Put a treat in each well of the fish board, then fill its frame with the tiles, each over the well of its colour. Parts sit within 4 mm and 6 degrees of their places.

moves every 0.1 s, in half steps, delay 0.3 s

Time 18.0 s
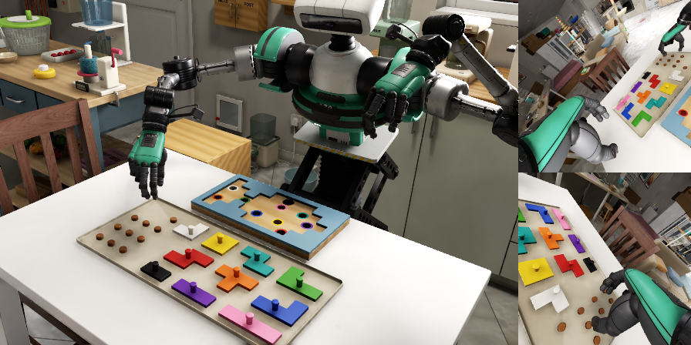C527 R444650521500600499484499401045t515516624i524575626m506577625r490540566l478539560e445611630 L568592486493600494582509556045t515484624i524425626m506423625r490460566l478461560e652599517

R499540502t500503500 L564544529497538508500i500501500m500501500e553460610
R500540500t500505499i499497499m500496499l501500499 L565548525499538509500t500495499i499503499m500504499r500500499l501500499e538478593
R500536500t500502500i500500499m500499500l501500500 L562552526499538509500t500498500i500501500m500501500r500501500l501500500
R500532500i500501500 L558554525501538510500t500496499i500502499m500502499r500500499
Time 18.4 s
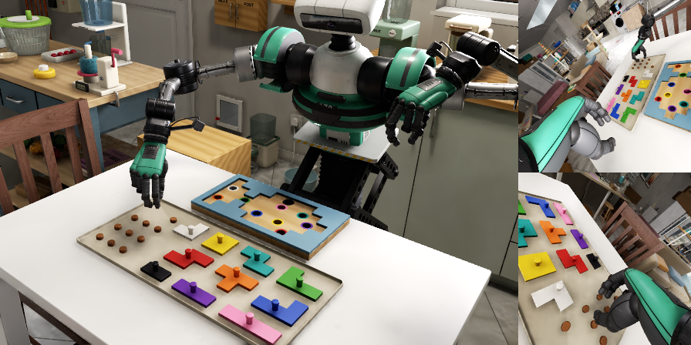C527 R444659522500600499484499401028t515524625i524567626m506568625r490540566l478539560e445614631 L583602494487599495595514528029t515476625i524432626m506432625r490460566l478461560e676588547

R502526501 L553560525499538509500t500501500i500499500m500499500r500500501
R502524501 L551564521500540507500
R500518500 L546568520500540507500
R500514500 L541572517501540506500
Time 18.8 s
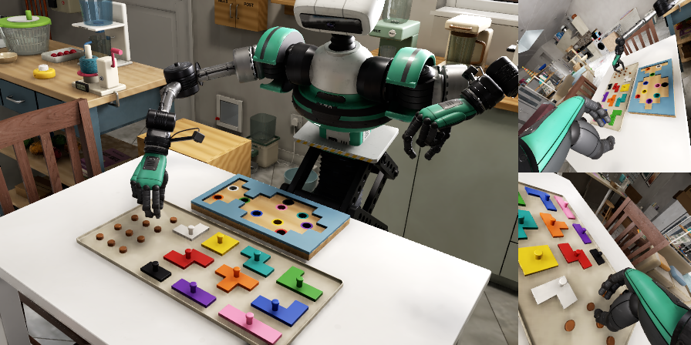C527 R444666522500600499484499401026t515527624i524567625m506567625r490540566l479539560e446616631 L595613499479598499598521502023t515472624i524434625m506434625r490460566l479461560e680588560

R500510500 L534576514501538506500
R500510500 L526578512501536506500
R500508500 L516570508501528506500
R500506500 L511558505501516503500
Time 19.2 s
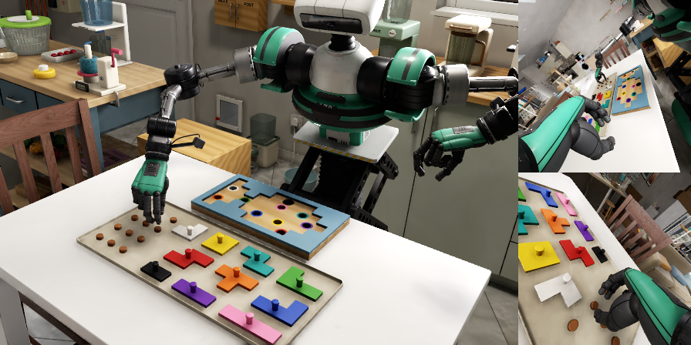C527 R444669522500600499484499401026t515526625i524568625m506567625r490540566l479539560e446617631 L602626503475597505594525478026t515473624i523433625m506433625r490460567l479461560e681590562

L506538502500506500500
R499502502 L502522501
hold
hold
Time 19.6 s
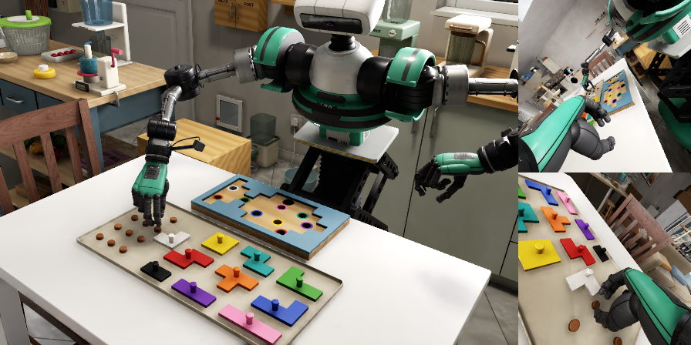C527 R444671521500600499484499401026t515526625i524568625m506567625r490540566l479539560e446618631 L606640504473596510588529463026t515474624i523433625m506433625r490460567l479461560e680591558

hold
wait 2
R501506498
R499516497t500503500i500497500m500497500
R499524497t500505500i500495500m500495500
